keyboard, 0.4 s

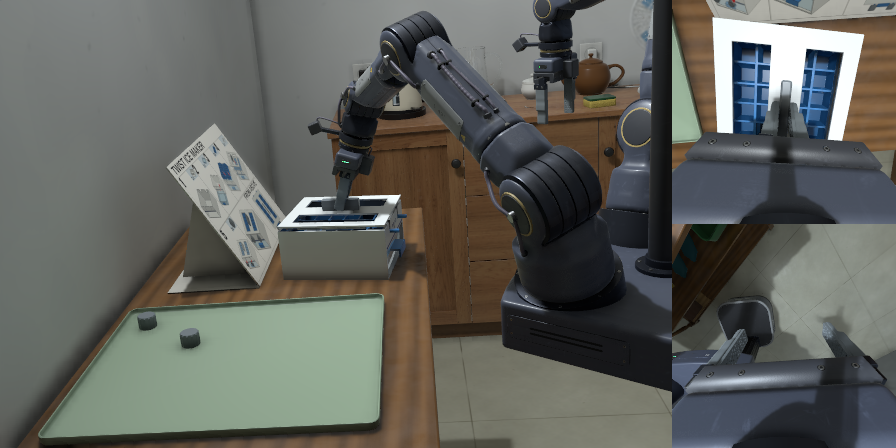R 439 358 1707, 0 100 0, 66 0 75, 110. L -37 481 1602, -30 95 8, 23 0 97, 13. Base. Camera 612, -3 31 95, 100 10 0

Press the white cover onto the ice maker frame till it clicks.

L> d1 f14 x13
